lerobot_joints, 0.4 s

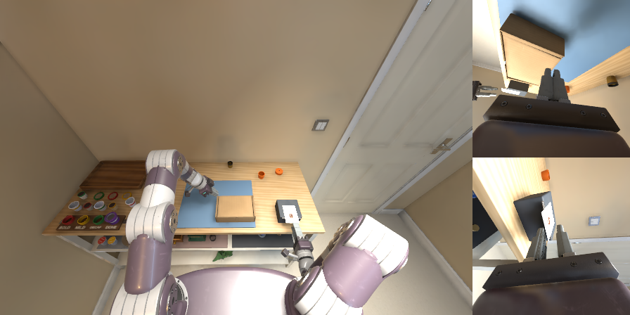R joints 49 59 79 66 -48 -97 72, 373 -299 93, 99 -2 -16, 16 0 99, 24. L joints 4 61 4 87 -123 -35 51, 544 114 141, 13 -47 -87, 96 27 0, 5. Torso joints 887. Base. Camera 25 -1 908, 73 0 -69, 0 -100 0
{"right_j1.pos": 49.0, "right_j2.pos": 58.6, "right_j3.pos": 79.2, "right_j4.pos": 65.7, "right_j5.pos": -47.7, "right_j6.pos": -96.6, "right_j7.pos": 72.1, "right_grip.pos": 25, "left_j1.pos": 4.0, "left_j2.pos": 61.3, "left_j3.pos": 4.0, "left_j4.pos": 87.2, "left_j5.pos": -122.9, "left_j6.pos": -35.0, "left_j7.pos": 51.4, "left_grip.pos": 5, "t1.pos": 886.8, "forward.pos": 0.0, "left.pos": 0.0, "turn_left.pos": 0.0}

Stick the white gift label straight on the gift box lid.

{"right_j1.pos": 40.7, "right_j2.pos": 62.3, "right_j3.pos": 76.1, "right_j4.pos": 62.3, "right_j5.pos": -39.4, "right_j6.pos": -96.6, "right_j7.pos": 76.4, "right_grip.pos": 25, "left_j1.pos": 4.0, "left_j2.pos": 61.3, "left_j3.pos": 4.1, "left_j4.pos": 87.3, "left_j5.pos": -122.8, "left_j6.pos": -35.0, "left_j7.pos": 51.3, "left_grip.pos": 8, "t1.pos": 886.8, "forward.pos": -0.2, "left.pos": -0.2, "turn_left.pos": 0.0}
